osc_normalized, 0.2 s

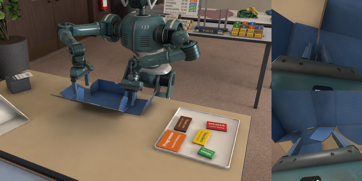R 516 -131 90, 0 -1 -100, 100 5 0, 100. L 448 118 21, 47 5 -88, 5 -100 -3, 30. Base. Camera 1531 695 709, -80 -40 -45, -44 90 -1

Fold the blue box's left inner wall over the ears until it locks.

[-0.086, -0.003, 0.026, -0.008, -0.013, -0.005, -0.64, 0.000, 0.000, 0.000, 0.000, 0.000, 0.000, 0.45, 0.000, 0.000, 0.000]
